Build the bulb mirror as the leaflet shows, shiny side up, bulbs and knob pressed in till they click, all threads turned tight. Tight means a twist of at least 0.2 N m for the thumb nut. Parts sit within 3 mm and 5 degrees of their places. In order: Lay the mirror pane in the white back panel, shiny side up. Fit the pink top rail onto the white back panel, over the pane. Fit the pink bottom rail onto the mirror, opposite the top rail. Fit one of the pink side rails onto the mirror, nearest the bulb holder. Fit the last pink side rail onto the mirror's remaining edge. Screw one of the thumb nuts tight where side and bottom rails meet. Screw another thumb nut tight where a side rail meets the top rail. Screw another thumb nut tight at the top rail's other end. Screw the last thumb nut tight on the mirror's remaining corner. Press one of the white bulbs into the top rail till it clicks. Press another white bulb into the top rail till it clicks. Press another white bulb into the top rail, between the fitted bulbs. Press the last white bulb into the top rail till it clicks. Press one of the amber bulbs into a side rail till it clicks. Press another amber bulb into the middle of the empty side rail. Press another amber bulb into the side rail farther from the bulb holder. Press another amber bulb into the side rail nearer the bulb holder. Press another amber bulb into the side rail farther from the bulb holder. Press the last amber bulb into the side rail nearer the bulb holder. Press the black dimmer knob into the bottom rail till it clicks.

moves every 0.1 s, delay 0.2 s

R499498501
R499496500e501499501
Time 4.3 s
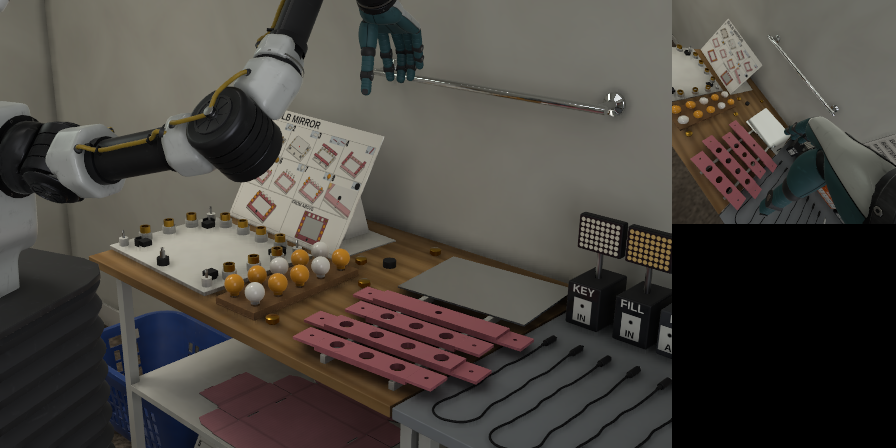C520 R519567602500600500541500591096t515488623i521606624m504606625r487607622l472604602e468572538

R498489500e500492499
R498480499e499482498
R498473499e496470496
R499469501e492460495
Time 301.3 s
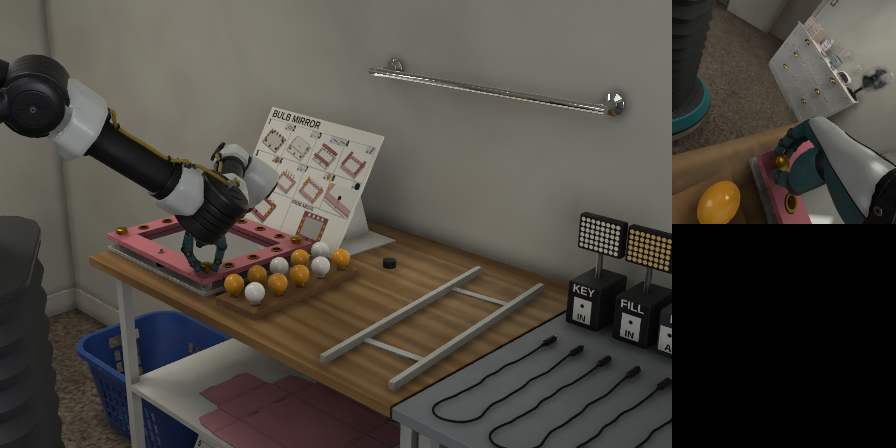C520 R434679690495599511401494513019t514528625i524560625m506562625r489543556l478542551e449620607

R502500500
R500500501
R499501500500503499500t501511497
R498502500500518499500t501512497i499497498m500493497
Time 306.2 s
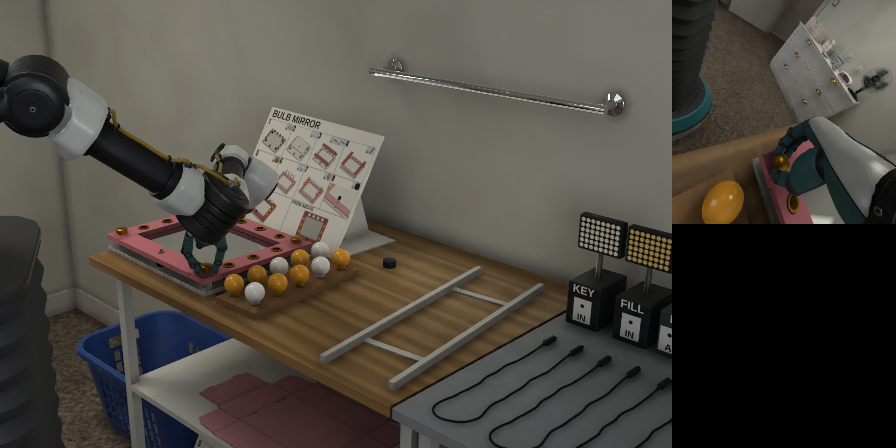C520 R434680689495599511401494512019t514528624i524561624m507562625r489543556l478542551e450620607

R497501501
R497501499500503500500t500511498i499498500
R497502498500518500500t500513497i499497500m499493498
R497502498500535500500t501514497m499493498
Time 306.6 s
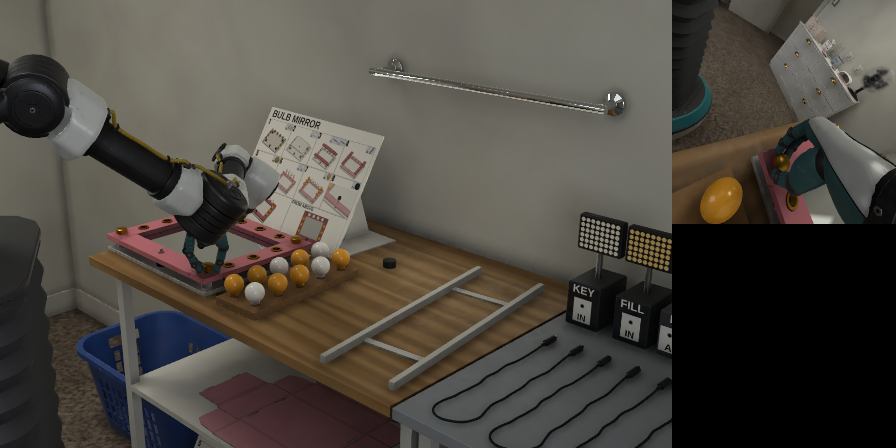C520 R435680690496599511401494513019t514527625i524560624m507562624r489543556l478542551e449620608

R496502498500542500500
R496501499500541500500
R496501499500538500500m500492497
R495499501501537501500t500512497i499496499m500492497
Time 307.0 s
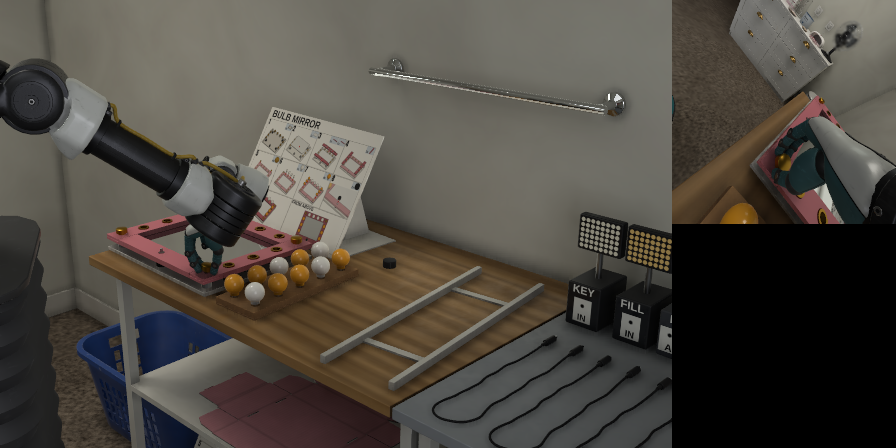C520 R434680689501599511416495554018t515529625i524560625m506562625r489543556l478542551e456617597

R494499502502536501500
R494498502502536500500
R495495502501527500500
R496492501501514500500t505514496
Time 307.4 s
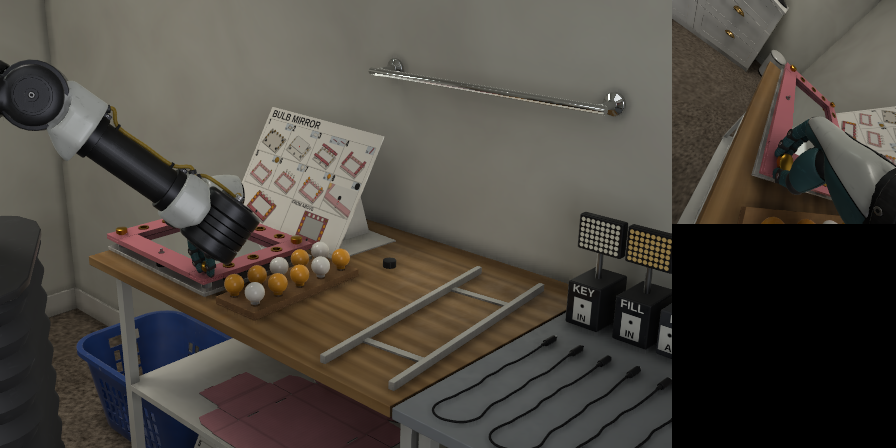C520 R434681689506599510452494588015t512529625i523557624m506561624r489543556l478542551e455620587

R497492502
Rt502511498i500499500
Rt500505499m500498500
R499498500t499497501i501501500m500502502r500500501l500500501
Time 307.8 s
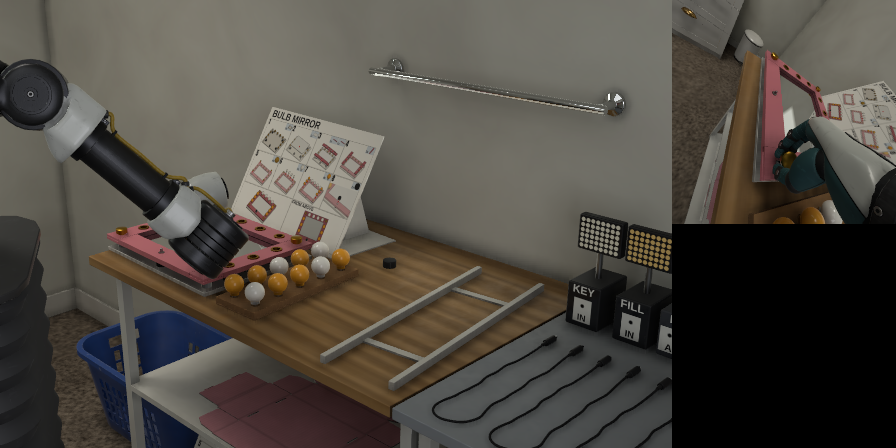C520 R433679690508599509469494595003t516538622i523556624m506556623r489543556l478542551e451625584

Rt500498501m500501502r500500502l501499501
Rl501499502
hold
Rt500502499i499498500m500499499r500500501
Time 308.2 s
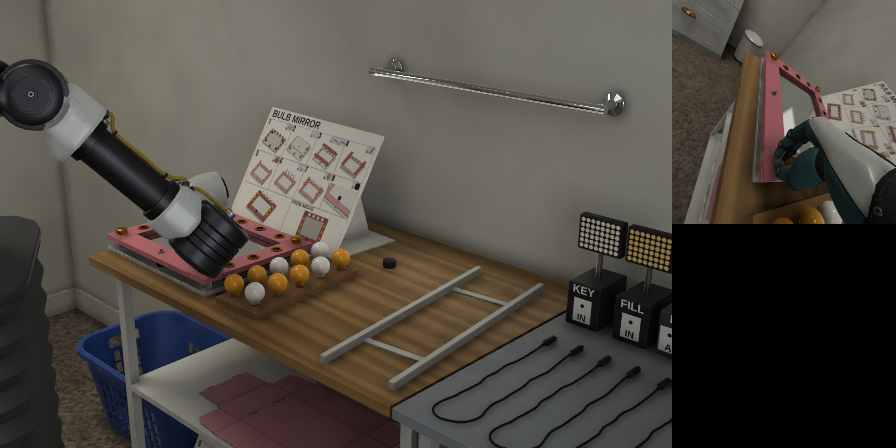C520 R433679690508599509469494595004t516537623i524556624m506557624r490542557l478541552e451625584

Rt499497501i500503501m501501501r500499503l500499502
Rt499501501i500499501m501497501r500498508l500498507
Ri501498501
Rm500495500
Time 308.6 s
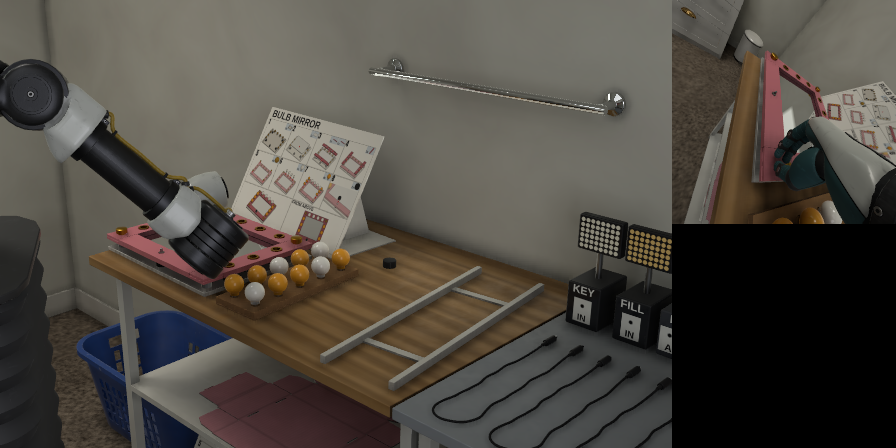C520 R433679690508599509469494595004t515537623i523557625m506556625r490542559l478540554e451625584

Rt500504500i500495500m500496500
Rt500504500i500495500
Rt500504500
Rt500503499i499498499m499497499l501500500
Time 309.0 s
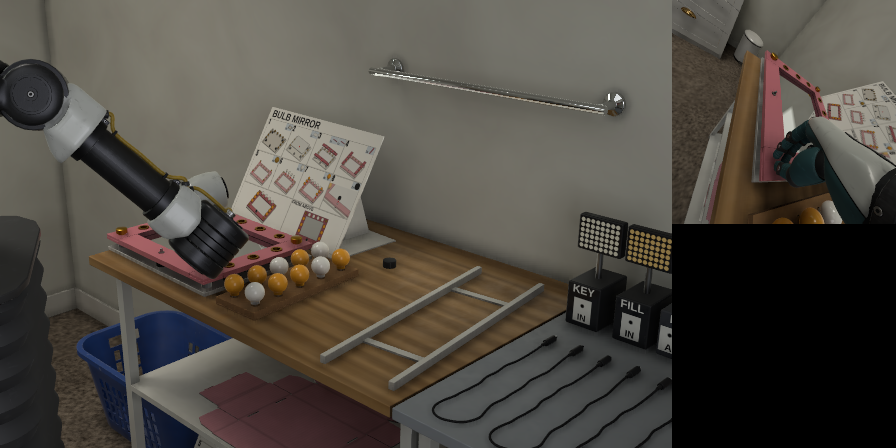C520 R433679690508599509469494595000t515540624i524553625m507552625r490540566l478539560e451625584

R499496500t501509497i498496498m499495497r500500498l501500498
R499495500t501505498i499498499m499497498r500500497
Rl501500497
Rm500498499r500500497l501500497
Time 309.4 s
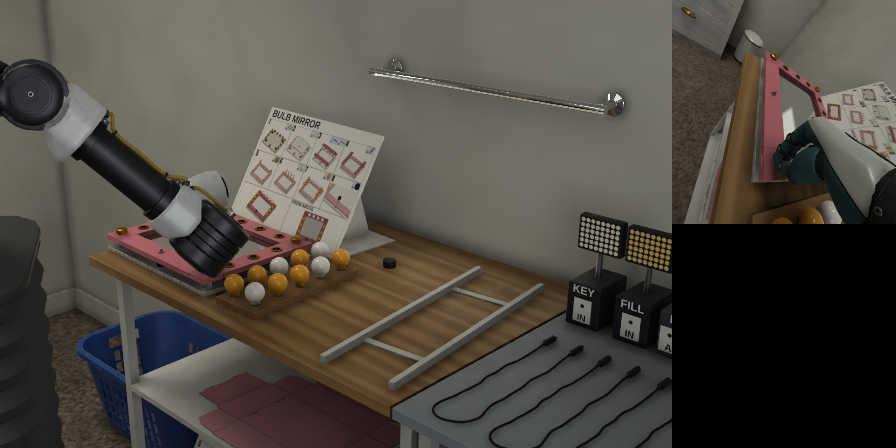C520 R433678690508599509469494595000t515542624i523551625m506550625r490540564l479539558e452625584

Rl500501498
R499494500r500501498
R499488500l500501499
R501482501499500501500
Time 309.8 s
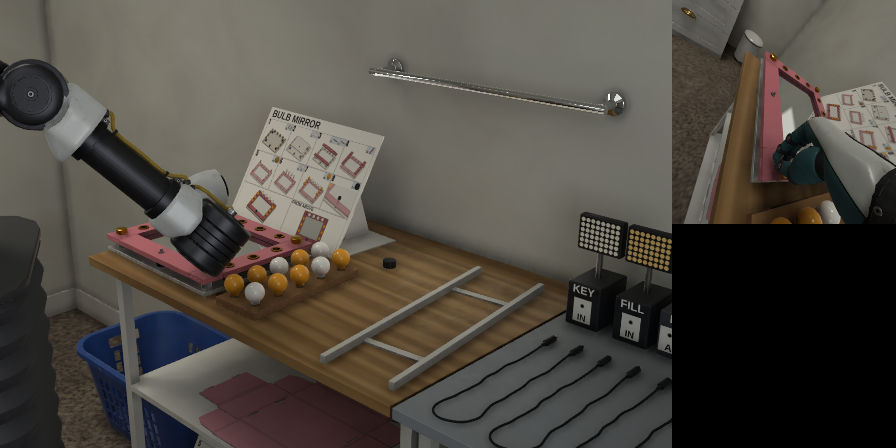C520 R433678690508599509469494595000t515542624i524551625m506551625r490541561l479540555e452624584

R504479501497500502500
R508477503495500504500
R512475505493500506500
R511480505493500506500
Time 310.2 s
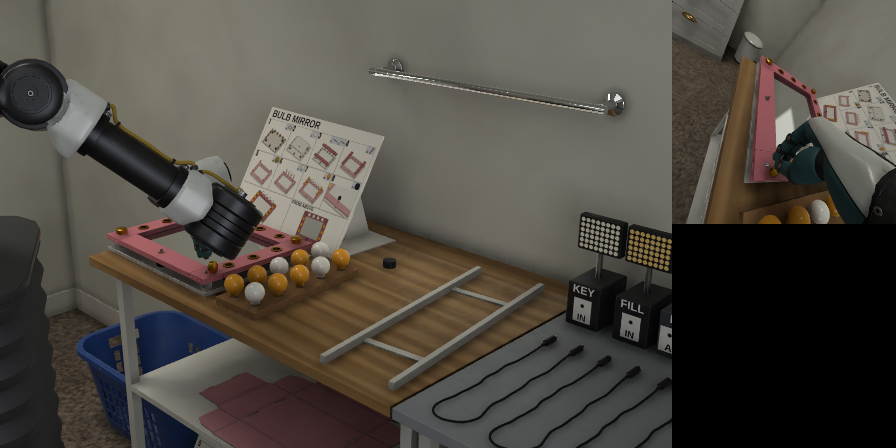C520 R434671690506600507469495595000t515542624i524551625m506551625r490541561l479540555e457618586

hold
hold
hold
hold
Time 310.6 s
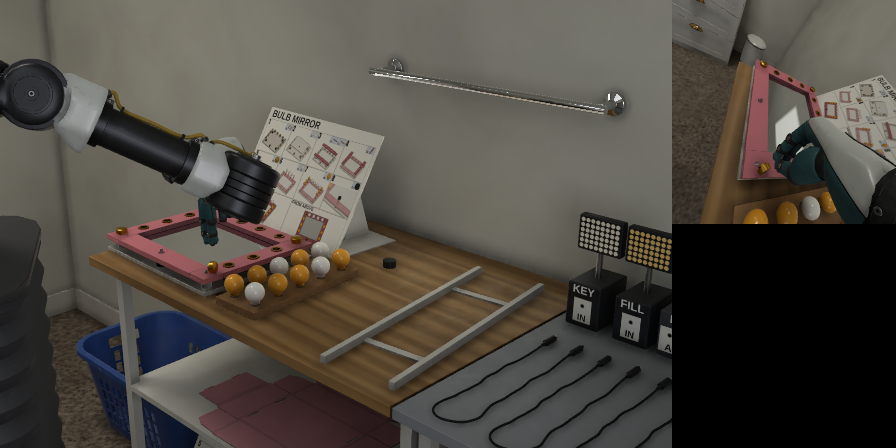C520 R438665692500600500469500595000t515542624i524551625m506551625r490541561l479540555e464606591

R499498500
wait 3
Rt500502500i500501501
Rt499490502i501513503m499492492
Rt500473504i500532504m498486475r500500501l500500501
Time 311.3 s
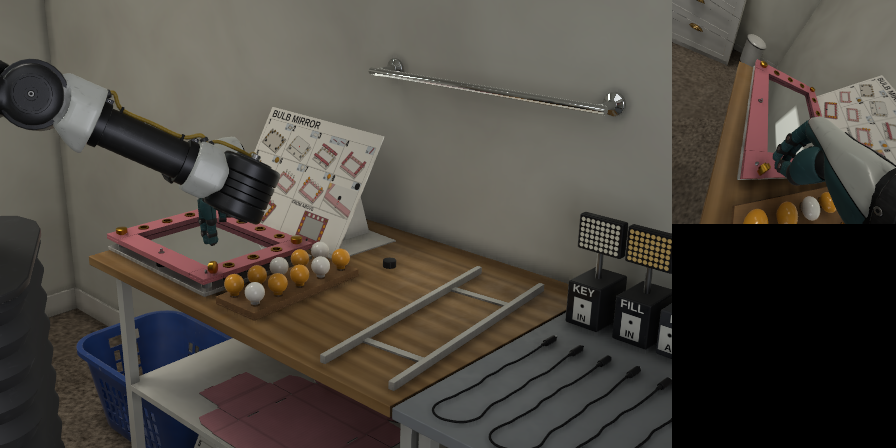C520 R437665692500600500469500595000t515542624i524551625m506551625r490541561l479540555e464606591

Rt498458501i494545499m498489460r500500502l500500502
Rt500458498i492542496m500499462r500501503l500499504
Rt501469495m501505477r500500502
Ri495514496m502504491r500500502
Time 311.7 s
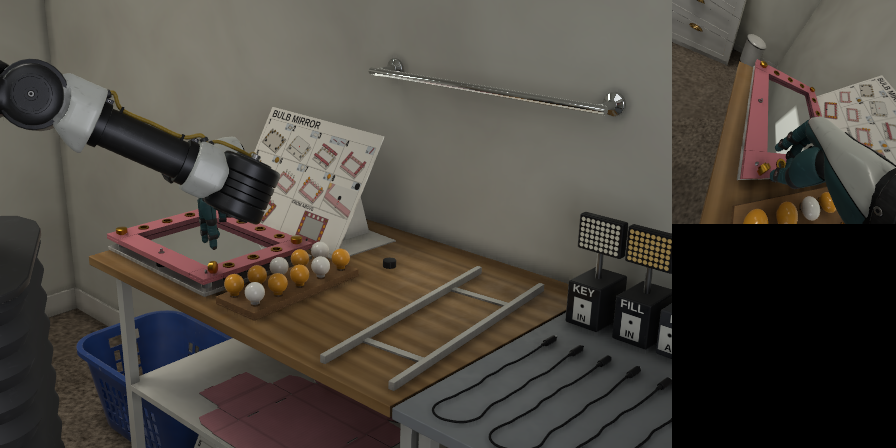C520 R437665692500600500469500595024t515519628i523577630m504537601r490541562l478540556e464606591

Ri498508497m501502496l501500501
Rm501502497r500499501
Rt500505501i500497500r500499502
R500499500500501501500t500517501i500488500
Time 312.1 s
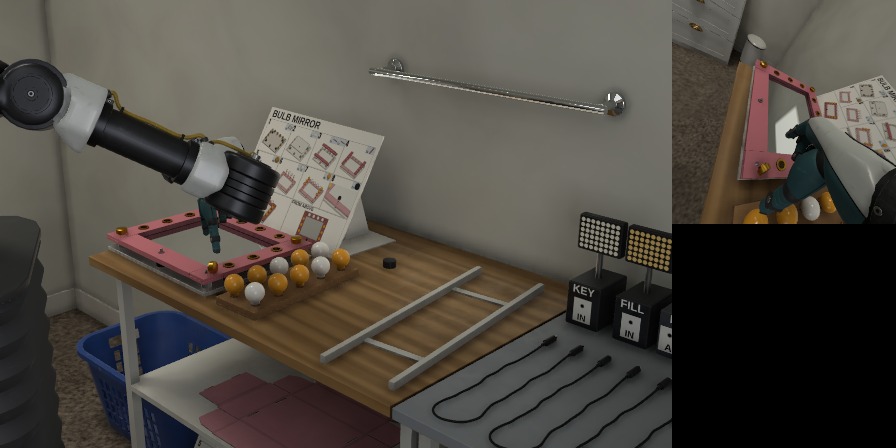C520 R437665692500600500469500595069t515489623i515602625m506542577r490541564l478539559e464606591

R501499499500503503500i500490500
R502500499500506507500t500513500
R504500498500509512500t500513500i500492499
R506501498500511514500t499513500i499489500
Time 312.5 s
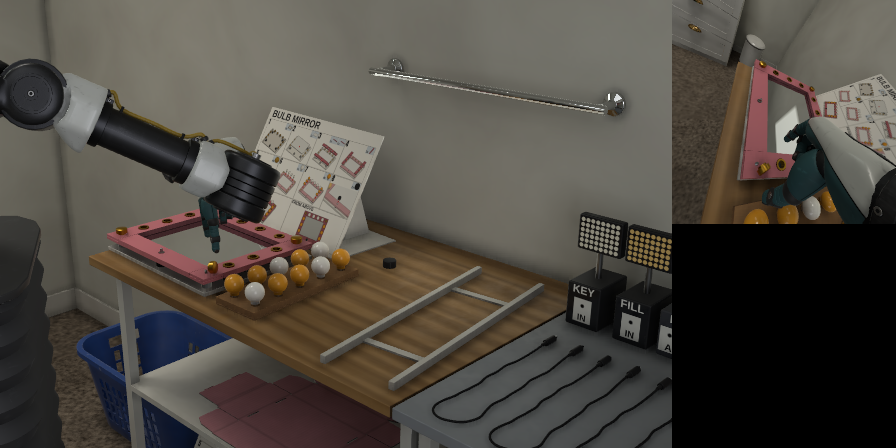C520 R438665692498600500471500596051t516502624i515591626m506544575r490540566l479539559e464605591

R506501498500512515500t500507500i500488500
R506502498500513515500t500504500i500495500
R506502497500512515500t500502500i500496500
R505504497499512515500
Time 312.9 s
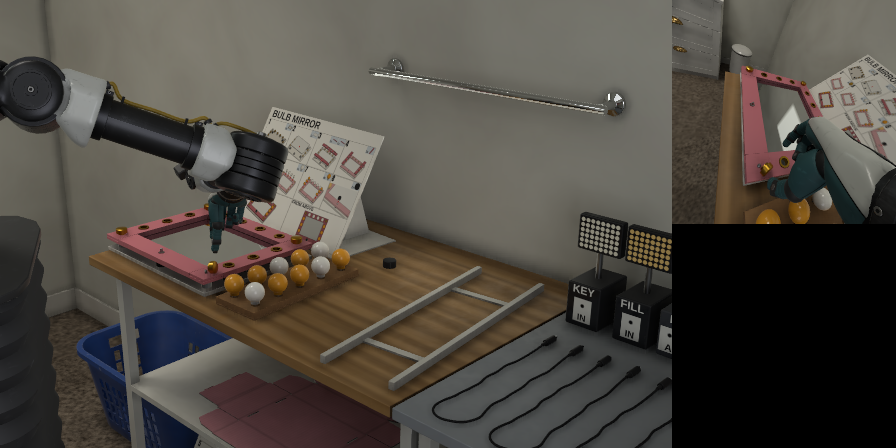C520 R439666691480598501485496599032t515515624i515580625m506544575r490540566l479539559e468597591

R505505497499512515500i500495500m500500499r500500499
R505506497500512516500t500501500i500499500r500500499
R506508496500512515500r499500500
R505509497500511514500r500500501
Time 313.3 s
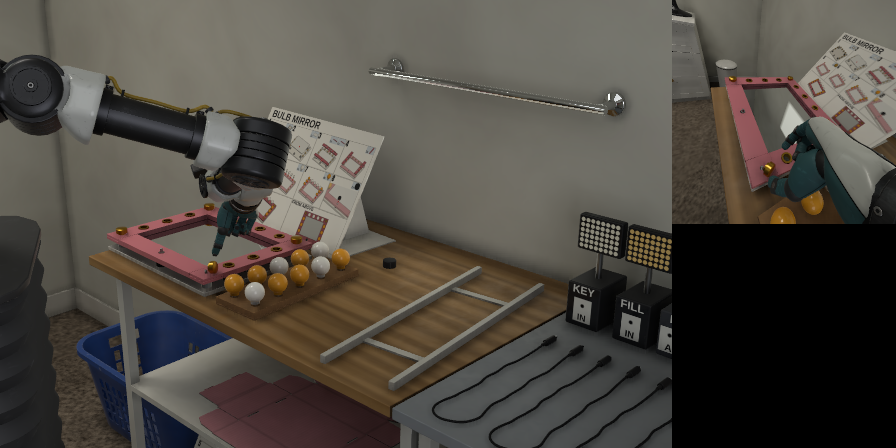C520 R441668690460592505503496600028t515517624i515576625m506544575r490540566l479539559e470592590

R503509497499510512500
R501506498500507509500
R500503498500505505500
R499500499500502503500
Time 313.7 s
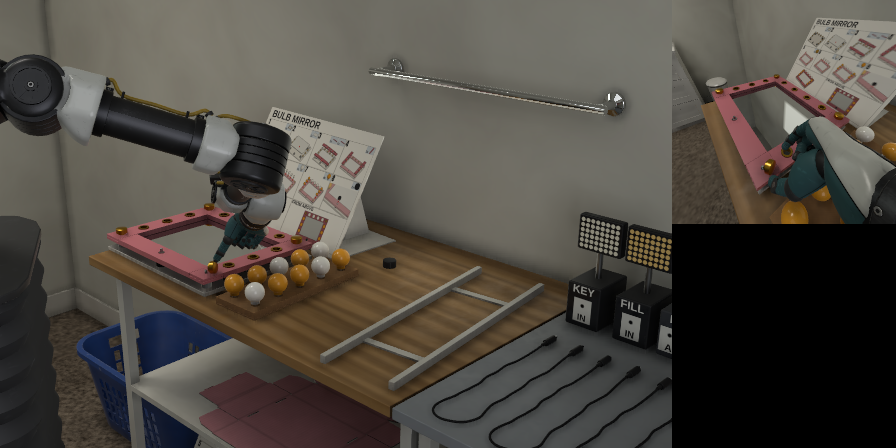C520 R444672690444582512519498598028t515517624i515576625m506544574r490540566l479539559e470594589

hold
R498498500500500500500
hold
hold
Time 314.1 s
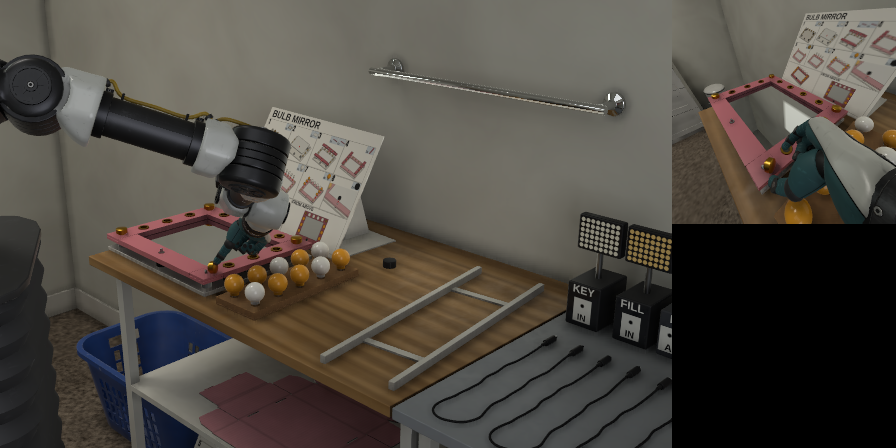C520 R444673689440579515523500597028t515517624i515576625m506544574r490540566l479539559e469595588

hold
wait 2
R497499500
hold
R497498501
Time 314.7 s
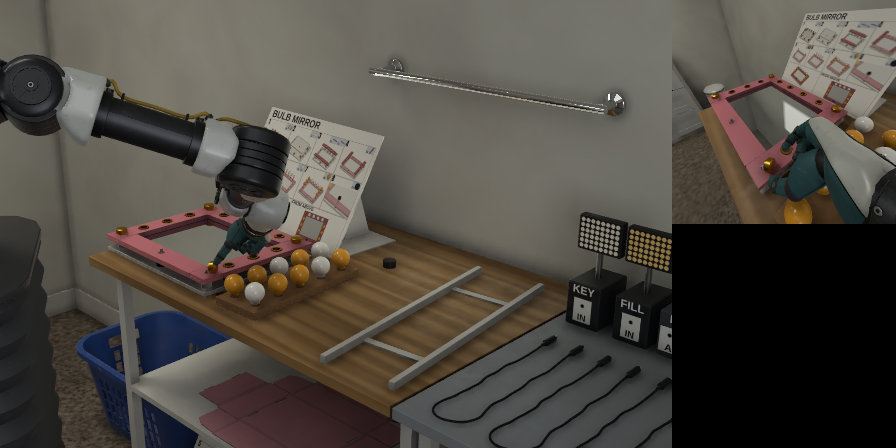C520 R444673689440579515523500597028t515517624i515576625m506544574r490540566l479539559e469595588

hold
hold
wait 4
R493504500500501500500
R488510501
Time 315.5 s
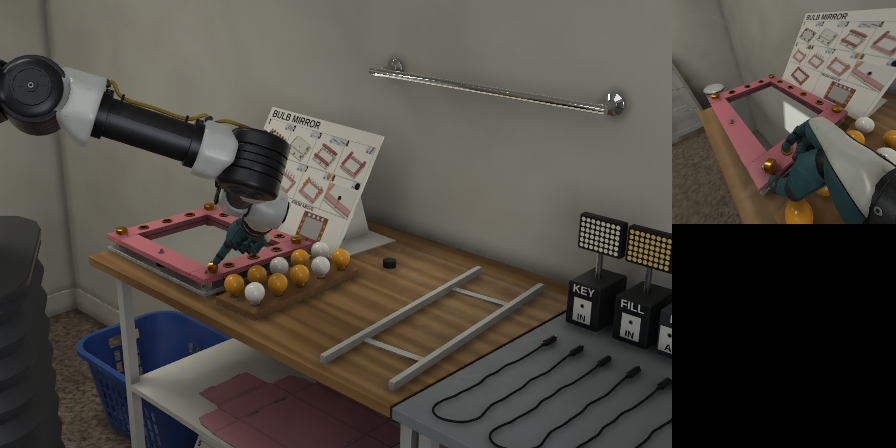C520 R444673690440579515523500597028t515517624i515576625m506544574r490540566l479539559e469596588

R486512501499501500500
R489509501
R491507501
R493505502
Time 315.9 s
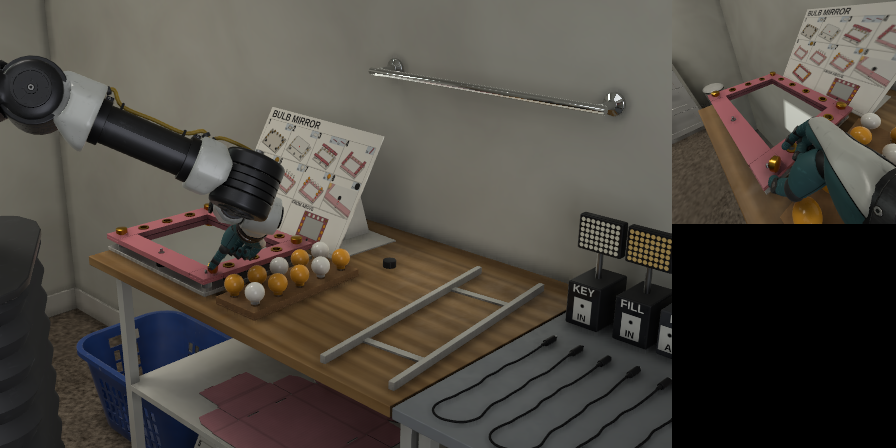C520 R441677690440579515524500597028t515517624i515576625m506544574r490540566l479539559e466605586

R495503501
hold
hold
hold
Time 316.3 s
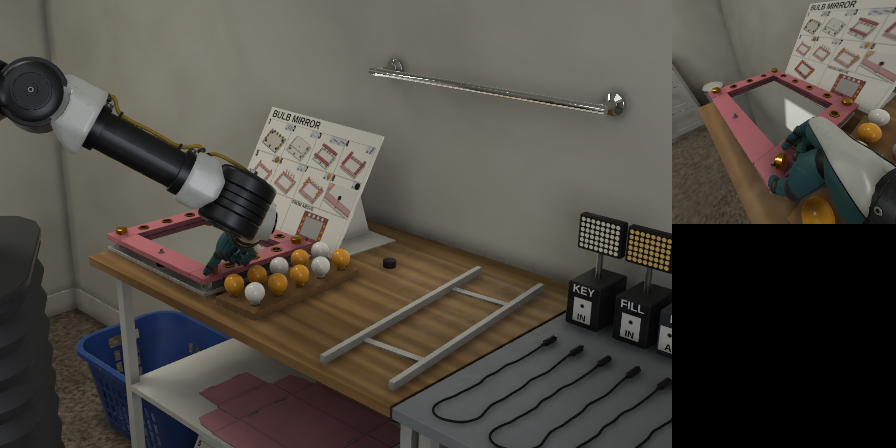C520 R438680690440579515524500597028t515517624i515576625m506544574r490540566l479539559e462611585

hold
hold
R499498500
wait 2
Rt500505500i500495500
R499498499
Ri500495500
Rt500504500i500495500
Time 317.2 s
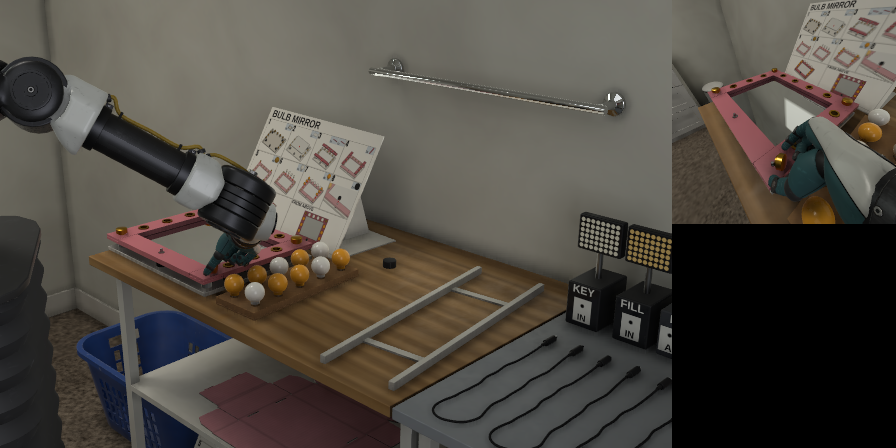C520 R438679690440579515524500597023t515520624i515573625m506544574r490540566l479539559e462610585

Rt500504500i500495500
Ri500494500
Rt500504500i500494500
Rt500504500i500494500
